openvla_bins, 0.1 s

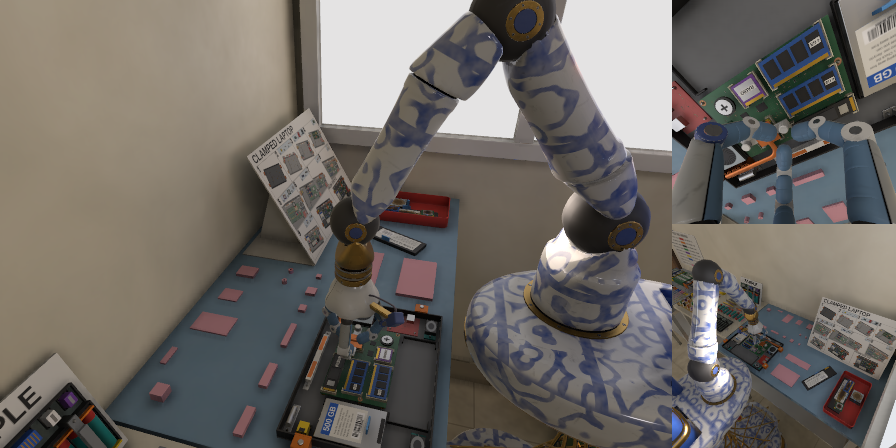R 27 214 762, 0 87 50, -97 12 -22, 19, tips 0 -17 133, 16 8 132, -15 9 132. Base. Camera 1401, 0 -87 -50

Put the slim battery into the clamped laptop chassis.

128 127 128 128 127 128 37 128 128 128 128 128 128 128 128 128 128 128 128
